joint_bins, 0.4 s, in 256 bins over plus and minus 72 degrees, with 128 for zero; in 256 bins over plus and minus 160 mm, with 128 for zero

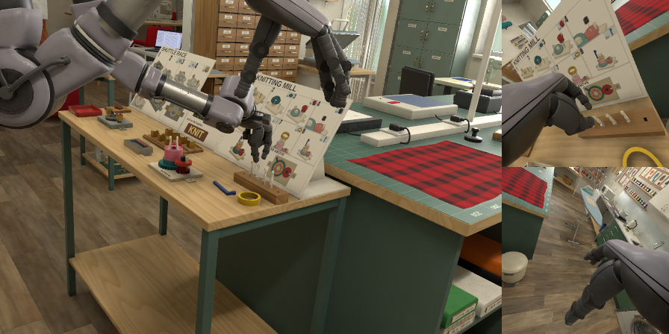R joints 5 3 135 3 -102 3, 429 -279 389, 1 0 -100, 100 -1 1, 96, tips 15 -12 123, 26 105 124, 5 106 125, -16 106 122, -40 102 103. L joints 8 -3 62 -50 -52 79, 504 334 98, 7 11 -99, -59 -80 -13, 5, tips 15 -32 124, 22 -61 126, 5 -44 74, -11 -40 66, -27 -38 59. Torso joints 742. Base. Camera 302 -865 496, 14 93 -33, 99 -12 9

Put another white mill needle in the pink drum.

128 128 128 128 128 128 255 128 128 128 128 128 128 128 128 128 128 128 128 128 128 128 130 129 118 124 133 135 13 128 128 128 128 128 128 128 128 128 128 128 128 128 128 128 128 128 128 128
